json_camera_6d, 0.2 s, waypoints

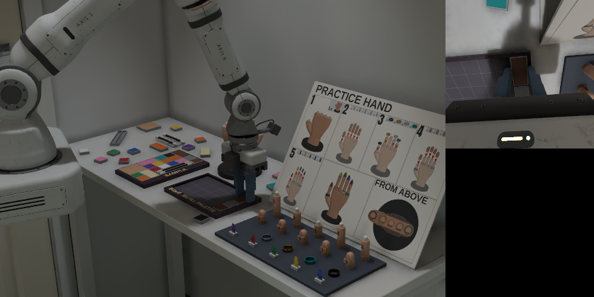R 52 107 1724, 4 93 35, 62 26 -74, 27. Base. Camera 737, -4 -93 -35
{"arm": {"position": [0.052, 0.107, 1.724], "rotation": [0.785, -0.247, 0.568, 0.618, 0.257, -0.743], "gripper": 0.027}, "base": [0.000, 0.000, 0.000]}

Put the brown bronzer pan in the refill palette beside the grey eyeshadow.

{"arm": {"position": [0.051, 0.103, 1.723], "rotation": [0.785, -0.248, 0.567, 0.618, 0.257, -0.743], "gripper": 0.037}, "base": [0.000, 0.000, 0.000]}
